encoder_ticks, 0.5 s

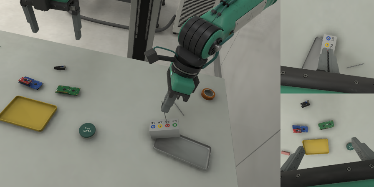R joints 96 34 -87 83 -86 97 -130, 667 -187 246, 0 0 -100, 0 100 0, 110. L joints 96 25 -107 67 100 -65 -48, 774 144 132, 19 -15 -97, -98 -4 -19, 1. Torso joints 629. Camera 1122 74 552, -67 -1 -74, -13 99 10
3146,2432,1060,2998,1075,3154,571,110,3140,2328,836,2812,3185,1309,1507,1,629

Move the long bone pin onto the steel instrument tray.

3144,2429,1059,2991,1074,3154,567,110,3118,2224,759,2673,3095,1224,1380,0,629
